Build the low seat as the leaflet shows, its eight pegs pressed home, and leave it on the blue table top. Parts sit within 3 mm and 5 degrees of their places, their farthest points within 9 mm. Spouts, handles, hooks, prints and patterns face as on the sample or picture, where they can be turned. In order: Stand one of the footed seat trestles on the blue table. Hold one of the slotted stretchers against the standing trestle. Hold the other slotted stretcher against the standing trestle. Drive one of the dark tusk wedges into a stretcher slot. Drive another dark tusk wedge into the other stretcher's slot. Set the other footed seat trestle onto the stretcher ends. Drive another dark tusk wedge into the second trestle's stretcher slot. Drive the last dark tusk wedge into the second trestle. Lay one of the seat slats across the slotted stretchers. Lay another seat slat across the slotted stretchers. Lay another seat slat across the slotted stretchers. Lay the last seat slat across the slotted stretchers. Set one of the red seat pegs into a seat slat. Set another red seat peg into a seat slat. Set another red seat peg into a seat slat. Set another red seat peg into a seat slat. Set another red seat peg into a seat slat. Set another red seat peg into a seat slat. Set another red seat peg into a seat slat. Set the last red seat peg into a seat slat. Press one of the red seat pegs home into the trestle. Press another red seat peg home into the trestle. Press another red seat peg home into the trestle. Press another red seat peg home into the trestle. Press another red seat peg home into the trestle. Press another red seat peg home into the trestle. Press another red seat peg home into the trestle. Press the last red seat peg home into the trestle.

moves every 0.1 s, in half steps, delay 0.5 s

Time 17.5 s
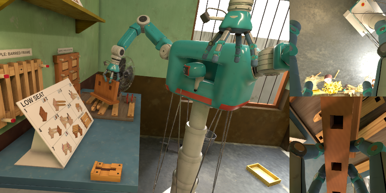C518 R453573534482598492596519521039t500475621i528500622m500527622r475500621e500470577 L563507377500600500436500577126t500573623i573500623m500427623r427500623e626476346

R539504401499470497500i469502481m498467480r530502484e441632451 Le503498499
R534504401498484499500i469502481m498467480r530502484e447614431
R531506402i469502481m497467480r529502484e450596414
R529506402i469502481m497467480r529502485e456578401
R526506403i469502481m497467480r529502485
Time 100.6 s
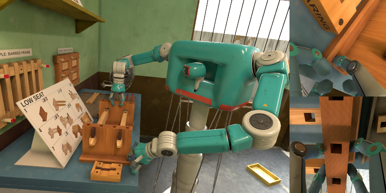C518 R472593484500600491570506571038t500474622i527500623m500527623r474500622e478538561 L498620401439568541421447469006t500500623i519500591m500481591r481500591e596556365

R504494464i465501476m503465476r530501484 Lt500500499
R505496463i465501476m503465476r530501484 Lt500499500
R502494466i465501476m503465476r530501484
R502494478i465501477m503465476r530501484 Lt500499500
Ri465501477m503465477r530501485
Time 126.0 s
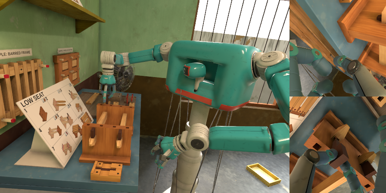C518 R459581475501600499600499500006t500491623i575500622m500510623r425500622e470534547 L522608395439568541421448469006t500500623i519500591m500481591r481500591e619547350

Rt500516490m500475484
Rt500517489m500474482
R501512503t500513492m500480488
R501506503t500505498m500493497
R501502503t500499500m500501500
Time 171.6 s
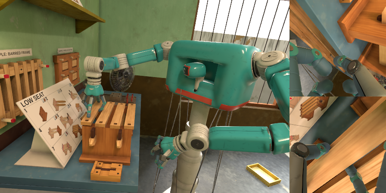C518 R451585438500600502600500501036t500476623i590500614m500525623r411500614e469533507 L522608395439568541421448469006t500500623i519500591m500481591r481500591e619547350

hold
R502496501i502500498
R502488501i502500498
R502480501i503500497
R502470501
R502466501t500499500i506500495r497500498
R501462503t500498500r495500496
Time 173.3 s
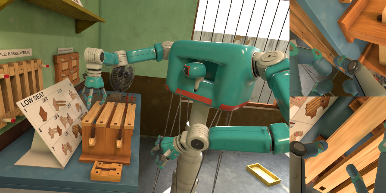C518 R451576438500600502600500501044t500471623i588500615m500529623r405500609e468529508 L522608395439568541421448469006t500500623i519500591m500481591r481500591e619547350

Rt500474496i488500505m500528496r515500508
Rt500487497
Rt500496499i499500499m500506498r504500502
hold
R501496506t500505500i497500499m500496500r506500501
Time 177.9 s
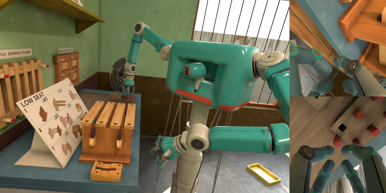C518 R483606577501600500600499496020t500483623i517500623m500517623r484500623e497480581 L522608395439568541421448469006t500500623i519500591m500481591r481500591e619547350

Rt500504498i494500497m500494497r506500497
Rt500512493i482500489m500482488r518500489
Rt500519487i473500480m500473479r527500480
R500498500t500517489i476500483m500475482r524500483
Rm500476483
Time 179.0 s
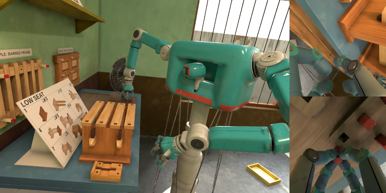C518 R482615577502600499600498496005t500490622i510500622m500509622r491500622e495490585 L522608395439568541421448469006t500500623i519500591m500481591r481500591e619547350

R500470500
R500442500
R499428497
R499430487
R487438461
R476448433500500500500
R467454413
R465456405502500501500
R467456406e500504504
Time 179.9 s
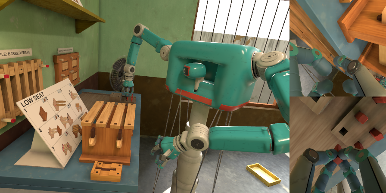C518 R482606577501600499600499496005t500490622i510500622m500509622r491500622e497481582 L522608395439568541421448469006t500500623i519500591m500481591r481500591e619547350

R466456408500498500500
R465454405
R465456405
R466456403500500500500
R470458405
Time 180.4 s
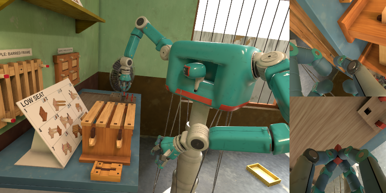C518 R475592559501600500600499496005t500490622i510500622m500509622r491500622e499472577 L522608395439568541421448469006t500500623i519500591m500481591r481500591e619547350

R473462407502500501500
R474464406
R480468405502498501500
R483470404e440594438
R487474404
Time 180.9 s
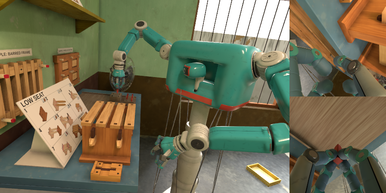C518 R465580532500600501600500497005t500490622i510500622m500509622r491500622e495481580 L522608395439568541421448469006t500500623i519500591m500481591r481500591e619547350

R491476402
R493478399
R497480396500498500500
R501484394
R506488393e471506392
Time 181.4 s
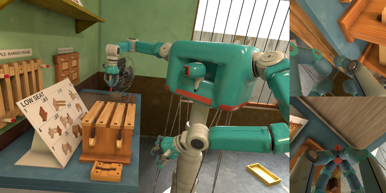C518 R458571506500600502600500498005t500490622i510500622m500509622r491500622e480510574 L522608395439568541421448469006t500500623i519500591m500481591r481500591e619547350

R508490394502500501500e479496395
R512492394e486488399
R516498392e493484399
R518500393499498502500
R519500394
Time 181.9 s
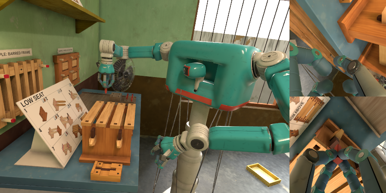C518 R456566477499600503600501499005t500490622i510500622m500509622r491500622e468523547 L522608395439568541421448469006t500500623i519500591m500481591r481500591e619547350

R521502395
R519502394500500500500
R521500392
R520500397
R519504410
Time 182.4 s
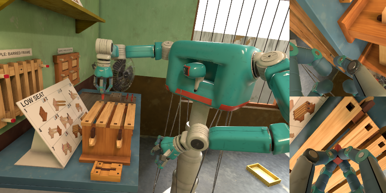C518 R458565447498600504600502500005t500490622i510500622m500509622r491500622e465520518 L522608395439568541421448469006t500500623i519500591m500481591r481500591e619547350

R513516438499500502500
R506524468
R502518489
R501504498500500500500
R502498501
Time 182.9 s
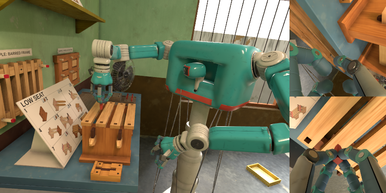C518 R463567418498600505600502501005t500490622i510500622m500509622r491500622e473519488 L522608395439568541421448469006t500500623i519500591m500481591r481500591e619547350

hold
hold
hold
R501496503
R502496504
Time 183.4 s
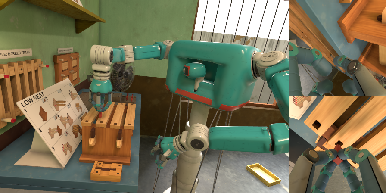C518 R465571409497600505600503501005t500490622i510500622m500509622r491500622e479519478 L521608395439568541421448469006t500500623i519500591m500481591r481500591e619547350

hold
hold
hold
R504506500498500499500
R507516500496500500500
R507520500496502500500
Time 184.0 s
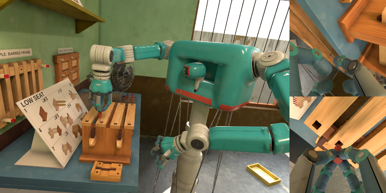C518 R465571409497600505600503501005t500490622i510500622m500509622r491500622e479519479 L522608395439568541421448469006t500500623i519500591m500481591r481500591e619547350

R504518500
R503518499
R503518499
R503518499
R502518501
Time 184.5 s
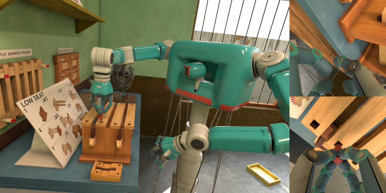C518 R466573409498600503600502500005t500490622i510500622m500509622r491500622e479520480 L522608395439568541421448469006t500500623i519500591m500481591r481500591e619547350

R501520503
R501518503
R502510501t500517488i476499483m500477484
hold
hold
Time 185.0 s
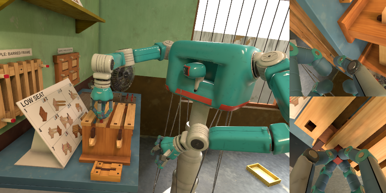C518 R466579409498600502600502500005t500490622i510500622m500509622r491500622e479523479 L522608395439568541421448469006t500500623i519500591m500481591r481500591e619547350

Rt500518488m500475483r525499482
Rt500514491i480499487m500481488r520499487
R502498501t500505497i493500496m500493496r507500496
Rt500499500i501500500m500501500r499500500
R502496501t500498500i502500500m500502500r498500500
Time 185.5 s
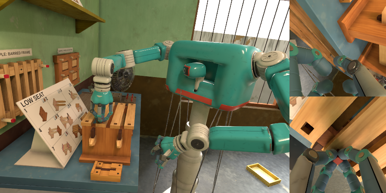C518 R466582409498600502600502500005t500491622i510500622m500510622r491500622e480525479 L522608395439568541421448469006t500500623i519500591m500481591r481500591e619547350

R502492501t500497500i503500500m500503500r497500500
R502476501
R501458506t500498500
R504448531i502500500m500502500r498500500
R509448560t500498501i502500501m500503501r497500501
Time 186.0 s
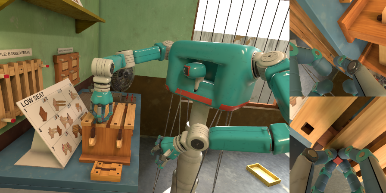C518 R466582409498600502600502500008t500489622i511500622m500511623r489500622e480525479 L522608395439568541421448469006t500500623i519500591m500481591r481500591e619547350

R513460588t500498501i502500501
R515472604i502500501
R514480608e464510602
R516482609t500499500m500501500r499500500e473512603
R515488611
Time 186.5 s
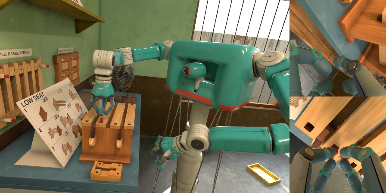C518 R467574413498600502600502500014t500486622i514500622m500514622r486500622e477522482 L522608395439568541421448469006t500500623i519500591m500481591r481500591e619547350

R517492612
R518496611
R516500609
R514504608
R513506610
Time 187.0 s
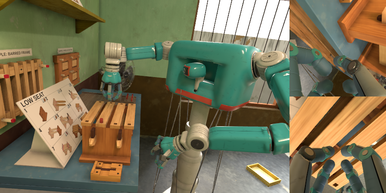C518 R471568440498600502600502499018t500484623i516500623m500516623r484500623e466523509 L522608395439568541421448469006t500500623i519500591m500481591r481500591e619547350

R510508608
R509512610
R508514611498498499500
R506516610
R504518609
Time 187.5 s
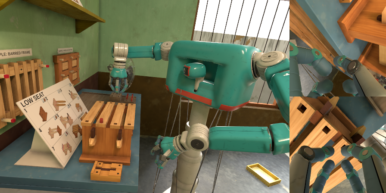C518 R474568470499600502600501499019t500484623i516500623m500517623r484500623e466522539 L521608395439568541421448469006t500500623i519500591m500481591r481500591e619547350

R506520608
R507520606
R508520604
R509524605
R509526605
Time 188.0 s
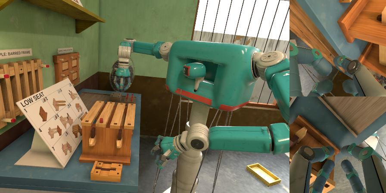C518 R476573501500600500600500500019t500484623i516500623m500517623r484500623e478509570 L522608395439568541421448469006t500500623i519500591m500481591r481500591e619547350

R512528605
R515532604
R515536599
R517538596
R520540593
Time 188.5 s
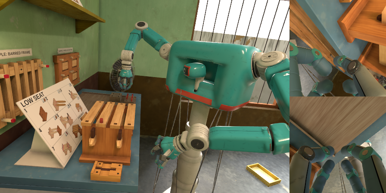C518 R479579530500600500600500500019t500484623i516500623m500517623r484500623e497480581 L522608395439568541421448469006t500500623i519500591m500481591r481500591e619547350

R521542591
R524546593
R525546591
R522540578
R515530559
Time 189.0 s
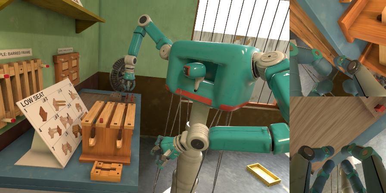C518 R484589557500600500600500500019t500484623i516500623m500517623r484500623e503469578 L522608395439568541421448469006t500500623i519500591m500481591r481500591e619547350

R508516533
hold
hold
hold
hold
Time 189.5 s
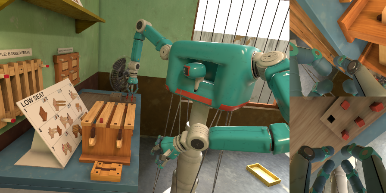C518 R490602580501600500600499500019t500484623i516500623m500517623r484500623e500475581 L522608395439568541421448469006t500500623i519500591m500481591r481500591e619547350

hold
R499498497498500499500
hold
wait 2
R501518506
R502538508501502498500
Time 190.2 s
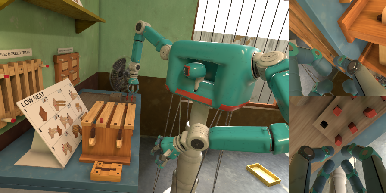C518 R491603583501600500600499500019t500484623i516500623m500517623r484500623e500477581 L522608395439568541421448469006t500500623i519500591m500481591r481500591e619547350

R499544509
R500536504t500504500i496500500m500496500r504500500
R500528500t500505500i495500500m500495500r505500500
R500524500i495500500m500495500
R499516502t500505500i494500500m500494500r505500500
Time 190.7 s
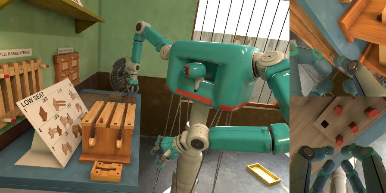C518 R491605582501600499600499500019t500484623i516500623m500517623r484500623e499478582 L522608395439568541421448469006t500500623i519500591m500481591r481500591e619547350

Rt500504498i493500497m500493497r506500497
R502498501t500512493i482500489m500482489r518500489
Rt500518487i473500479m500473479r527500480
Rt500516489i476500482m500476482r524500483
Rt500515490i477500483m500477483
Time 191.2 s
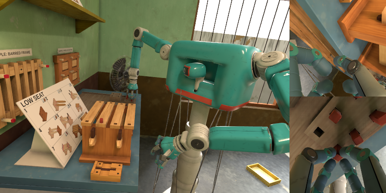C518 R491615583502600500600498499011t500488623i512500623m500513623r487500623e497488585 L522608395439568541421448469006t500500623i519500591m500481591r481500591e619547350

R500492500t500516490i476500483m500476483r524500483
R500470500t500517489i475500482m500475482r525500482
R500446500
R501434498e516440482
R496434491
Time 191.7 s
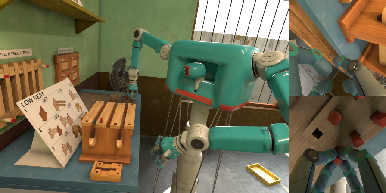C518 R491616583502600500600498499005t500491622i509500622m500510622r490500622e497489585 L522608395439568541421448469006t500500623i519500591m500481591r481500591e619547350

R485444467
R476458440
R469468419
R464470411498500499500
R463472408
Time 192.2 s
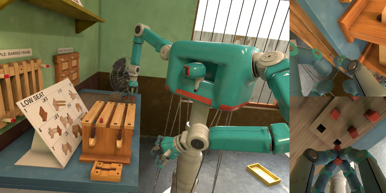C518 R491606583502600501600498499005t500491622i509500622m500510622r490500622e499480583 L522608395439568541421448469006t500500623i519500591m500481591r481500591e619547350

R463472406
R464472407
R465470405
R469472407
R473472407
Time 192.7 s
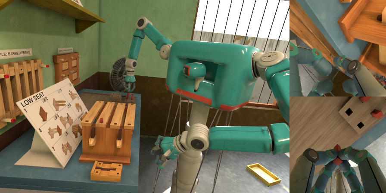C518 R483595567502600500600498499005t500491622i509500622m500510622r490500622e501472579 L522608395439568541421448469006t500500623i519500591m500481591r481500591e619547350

R476472407499498502500
R478472403
R484472402
R488472403498500499500
R491470402
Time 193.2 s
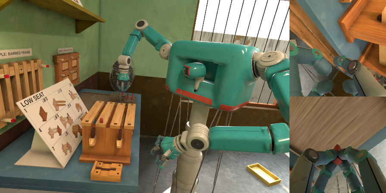C518 R473588541502600500600498499005t500491622i509500622m500510622r490500622e498479581 L522608395439568541421448469006t500500623i519500591m500481591r481500591e619547350

R494470401
R496472401
R499472400
R499470400e453538409
R501472401e458520405
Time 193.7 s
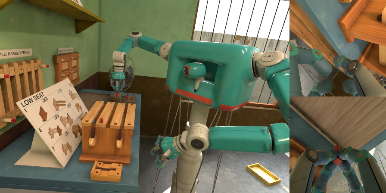C518 R467581514501600499600499500005t500491622i509500622m500510622r490500622e486500579 L522608395439568541421448469006t500500623i519500591m500481591r481500591e619547350

R501474408
R501480420
R500498448
R502516475
R503514492
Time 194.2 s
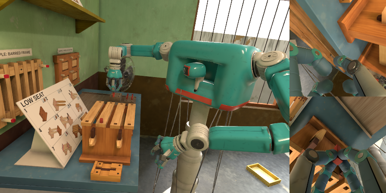C518 R466573486501600499600499500005t500491622i509500622m500510622r490500622e472518559 L522608395439568541421448469006t500500623i519500591m500481591r481500591e619547350

hold
hold
R502498501
hold
hold
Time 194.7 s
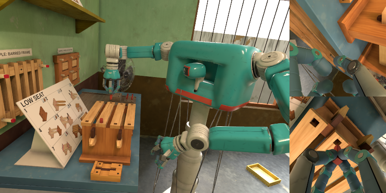C518 R465572468501600500600499500005t500491622i509500622m500510622r490500622e466522541 L522608395439568541421448469006t500500623i519500591m500481591r481500591e619547350

hold
R502498504
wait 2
R502496501
hold
R502502501500496500500
R503512499502490501500
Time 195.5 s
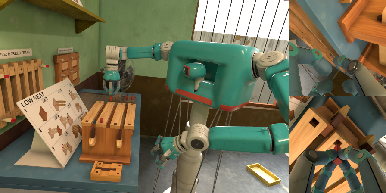C518 R466573468501600499600499501005t500491622i509500622m500510622r490500622e466523541 L522608395439568541421448469006t500500623i519500591m500481591r481500591e619547350

R501520498502490501500
R501522498
R502522501
R501520503
R502518501
R502520501
R500516500
